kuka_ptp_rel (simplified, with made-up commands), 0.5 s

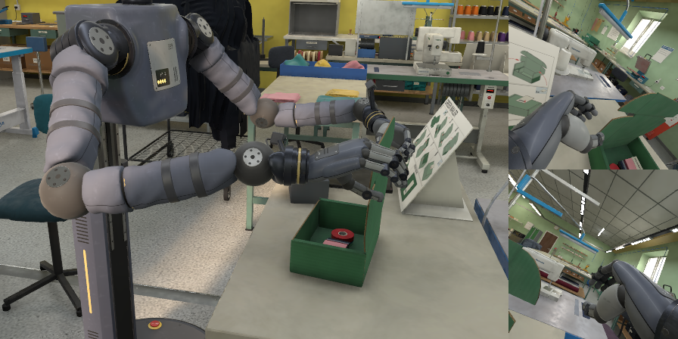R joints 31 46 -29 95 16 -15 45, 698 -271 294, 75 29 -59, 61 4 79, 34, tips 15 22 124, 21 71 125, 4 72 125, -12 72 122, -27 74 109. L joints 32 29 -7 69 92 -61 9, 653 229 203, 1 -93 -37, -100 0 0, 34, tips 15 -22 124, 21 -71 126, 4 -72 125, -13 -72 122, -27 -74 109. Torso joints 761. Base. Camera 769 -1064 591, -34 88 -34, 93 37 2

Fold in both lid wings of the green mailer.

R: PTP_REL {A1 -0.19, A2 -8.58, A3 9.46, A4 -7.90, A5 30.58, A6 -20.87, A7 -22.50}
R: GRIP(33.5)
L: PTP_REL {A1 -0.01, A2 0.05, A3 0.00, A4 0.14, A5 -0.03, A6 0.00, A7 0.14}
L: GRIP(33.9)
